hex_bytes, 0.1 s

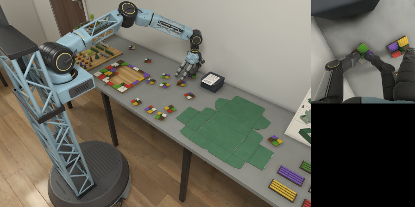R 244 958 1409, 0 100 0, -85 0 -53, 9, tips 0 -20 175, 30 119 162, 0 13 177, -30 121 160. Base. Camera 999, -2 66 75, 100 2 0

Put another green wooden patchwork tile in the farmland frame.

7A184F7767FF800770FFF8008008008007E481A8008008008007E7814800800800
